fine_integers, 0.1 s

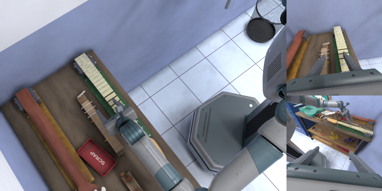R 394 -251 280, 15 73 -67, 96 -28 -9, 128. L 737 253 96, 59 -50 -63, -65 -76 0, 74. Base. Camera 495 630 1318, 8 -35 -93, -98 -22 0
39357,-25144,27982,-19908,-14347,-8027,12800,73706,25308,9632,24421,-8916,11528,7404,0,0,0

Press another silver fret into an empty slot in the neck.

39390,-25147,27970,-19913,-14357,-8017,12800,78440,27328,8367,24361,-8883,11693,7404,3,3,5
